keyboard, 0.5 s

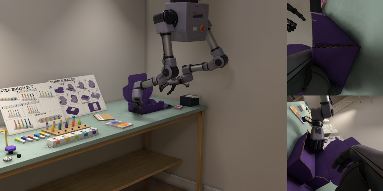R 170 565 3007, -57 81 12, -76 -47 -45, 57, tips 15 11 124, 24 83 125, 5 83 125, -14 83 121, -36 83 109. L -76 671 2833, -56 68 47, -65 -1 -76, 4, tips 12 -39 123, 21 -57 124, 5 -59 124, -12 -60 121, -31 -59 109. Base. Camera 693, 0 19 98, 100 0 0

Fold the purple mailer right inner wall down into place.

R> d23 f12 s26 k9 e15 j5 L> x4
